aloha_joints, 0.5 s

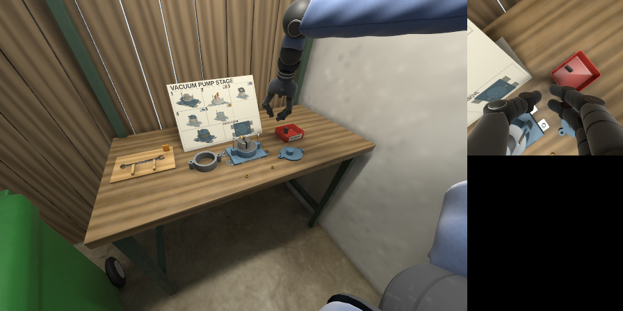R joints 134 48 -124 107 -77 13 -96, 790 -372 139, 25 -6 -97, -50 -86 -7, 12, tips 0 -18 176, 15 17 178, -15 16 178. Torso joints 497. Base. Head -13 39. Camera 139 -26 473, 76 -17 -63, -22 -98 0
[2.332, 0.833, -2.162, 1.859, -1.337, 0.224, -1.669, 0.08, 0.000, -0.018, 0.176, 0.015, 0.017, 0.178, -0.015, 0.016, 0.178, 0.497, 0.000, 0.000, 0.000, -0.223, 0.680]

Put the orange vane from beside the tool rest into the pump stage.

[2.357, 0.586, -2.192, 1.913, -1.303, 0.302, -1.023, 0.08, 0.000, -0.018, 0.176, 0.015, 0.017, 0.178, -0.015, 0.016, 0.178, 0.497, 0.000, 0.000, 0.000, -0.222, 0.680]
